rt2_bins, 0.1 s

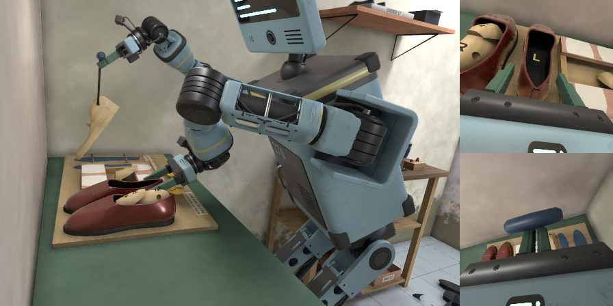R 660 -286 380, 77 20 -61, 19 -98 -7, 5. L 489 -29 72, 87 18 -46, 20 -98 0, 77. Base. Camera 485 849 423, -23 -94 -26, -97 21 11

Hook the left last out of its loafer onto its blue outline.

0 134 119 124 128 128 128 255 128 128 128 128 128 128 76 128 128 128
